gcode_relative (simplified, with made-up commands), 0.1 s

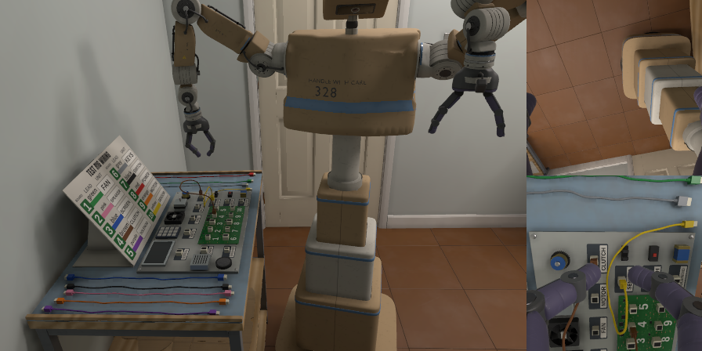R 89 -517 181, -15 6 -99, -19 98 9, 22, tips 0 -19 146, 0 19 146. L 360 302 416, 0 0 -100, 0 -100 0, 126, tips 0 75 146, 0 -74 147. Base. Camera 1364 98 772, -86 -26 -45, -27 96 -5

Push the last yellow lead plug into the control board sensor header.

T1 G91 G1 X-6.1 Y12.4 Z-0.1 A0.0 B5.1 C-2.9 S21.5
